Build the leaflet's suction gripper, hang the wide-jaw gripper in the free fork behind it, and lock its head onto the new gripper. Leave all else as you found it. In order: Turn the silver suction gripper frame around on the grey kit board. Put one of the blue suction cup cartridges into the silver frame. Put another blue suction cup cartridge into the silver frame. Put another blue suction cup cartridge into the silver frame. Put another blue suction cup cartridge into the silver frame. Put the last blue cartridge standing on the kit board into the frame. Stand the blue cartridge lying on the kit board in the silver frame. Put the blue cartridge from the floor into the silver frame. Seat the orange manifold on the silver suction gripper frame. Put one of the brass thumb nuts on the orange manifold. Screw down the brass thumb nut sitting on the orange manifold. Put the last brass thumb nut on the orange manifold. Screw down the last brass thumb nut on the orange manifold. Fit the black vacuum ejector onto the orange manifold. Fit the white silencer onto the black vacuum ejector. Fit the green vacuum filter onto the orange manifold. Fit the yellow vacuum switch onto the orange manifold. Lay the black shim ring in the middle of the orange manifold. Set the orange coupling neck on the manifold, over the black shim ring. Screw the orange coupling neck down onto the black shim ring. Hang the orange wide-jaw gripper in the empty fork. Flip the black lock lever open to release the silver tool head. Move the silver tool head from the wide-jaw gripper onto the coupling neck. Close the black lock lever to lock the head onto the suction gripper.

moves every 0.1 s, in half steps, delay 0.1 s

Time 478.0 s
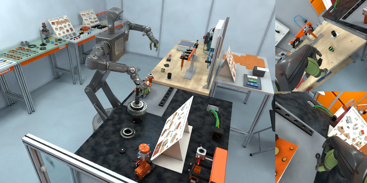C532 R518717578500600500590500456026t516517607i517574607m506543574r490540566l479539559e423648573 L551692767500600500416500554034t515487624i515420625m506457574r490460566l479461560e475648832

R502556453
R500546480499504499500
R500524497
hold
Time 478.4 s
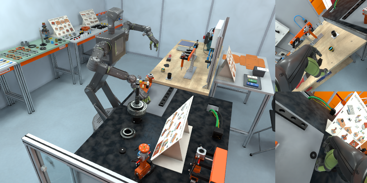C532 R518729565500600501587501451027t517517606i516576608m506543574r490540566l479539559e427651572 L551692766500600500416500554034t515487624i515420625m506457574r490460566l479461560e475648832

R497498503
hold
hold
hold
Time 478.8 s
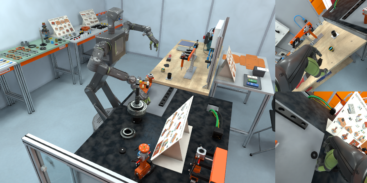C532 R518731565500600500587500450027t517517606i516576608m506543574r490540566l479539559e427651572 L551692766500600500416500554034t515487624i515420625m506457574r490460566l479461560e475648832

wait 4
R500518503
R499538504500502500500
R499550504
R499548501
